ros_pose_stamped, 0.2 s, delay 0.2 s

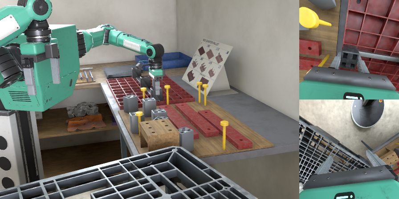R 327 -385 337, 0 0 -100, 0 100 0, 110. L 386 498 71, -1 0 -100, -50 87 0, 47. Base. Camera 888 -1210 576, -29 91 -29, 96 29 -4
right_pose: {position: {x: 0.3266, y: -0.3848, z: 0.3374}, orientation: {x: 0.000, y: -1.000, z: 0.001, w: 0.001}}
right_gripper: {position: 0.1100}
left_pose: {position: {x: 0.3861, y: 0.4977, z: 0.0708}, orientation: {x: 0.259, y: -0.966, z: 0.001, w: 0.004}}
left_gripper: {position: 0.0471}
base: {forward: 0.0000, left: 0.0000, turn_left: 0.000}

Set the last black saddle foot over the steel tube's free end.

right_pose: {position: {x: 0.3269, y: -0.3851, z: 0.3372}, orientation: {x: 0.000, y: -1.000, z: 0.000, w: 0.001}}
left_pose: {position: {x: 0.3861, y: 0.4973, z: 0.0680}, orientation: {x: 0.259, y: -0.966, z: 0.000, w: 0.004}}
left_gripper: {position: 0.0591}
